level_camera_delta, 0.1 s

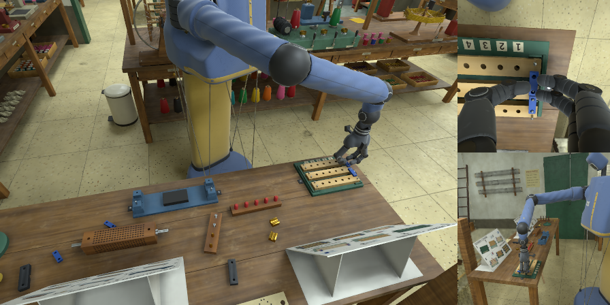R 564 830 831, 0 100 -1, 98 0 22, 9, tips 0 -17 159, 15 15 160, -15 14 161. Base. Camera 880, 2 68 73, 100 -2 0

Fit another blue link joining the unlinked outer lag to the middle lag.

R501506500500500500491t500505498i500496498m500495498 B500500500
